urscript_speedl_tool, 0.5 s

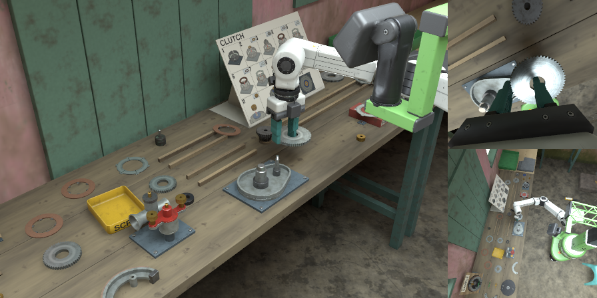R 156 704 1195, 0 100 1, 86 0 51, 43. Base. Camera 1625, -1 53 85, 100 2 0

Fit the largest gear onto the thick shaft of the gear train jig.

speedl(in_tool([-0.090, -0.204, -0.031, -0.01, -0.01, 0.08]), a=5)
rq_move(164)
set_base([0.000, 0.000, 0.000])
